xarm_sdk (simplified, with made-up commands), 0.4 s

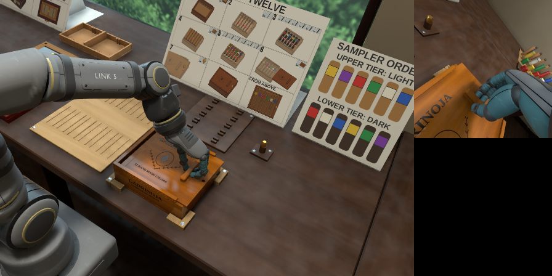R 337 -174 65, -2 5 -100, 2 -100 -5, 8, tips 13 29 104, 20 50 105, 6 49 105. Base. Camera -89 -425 656, 63 33 -71, 53 -85 8
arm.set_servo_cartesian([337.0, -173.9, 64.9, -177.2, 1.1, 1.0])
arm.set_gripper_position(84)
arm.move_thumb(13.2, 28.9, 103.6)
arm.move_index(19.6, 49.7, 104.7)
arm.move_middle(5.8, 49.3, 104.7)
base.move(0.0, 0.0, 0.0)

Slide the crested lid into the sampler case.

arm.set_servo_cartesian([337.6, -162.9, 63.7, -176.5, 1.1, 1.5])
arm.set_gripper_position(121)
arm.move_thumb(13.2, 27.7, 103.7)
arm.move_index(19.8, 51.2, 104.7)
arm.move_middle(5.5, 51.3, 104.7)
